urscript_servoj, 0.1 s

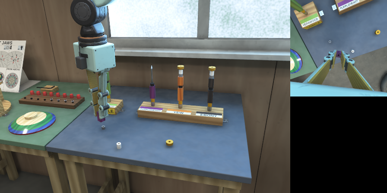R joints -1 51 81 0 47 120, 949 16 120, 2 1 -100, -87 50 -2, 19. Torso joints 156. Base. Camera 562 721 515, 27 -87 -41, -96 -28 -5
servoj([-0.0157, 0.8871, 1.4170, 0.0078, 0.8155, 2.1005])
rq_move(227)
set_torso([0.156])
set_base([0.000, 0.000, 0.0000])

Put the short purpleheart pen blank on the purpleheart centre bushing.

servoj([0.0252, 0.8419, 1.4468, -0.0019, 0.8548, 1.9756])
rq_move(238)
set_base([0.000, 0.000, 0.0001])
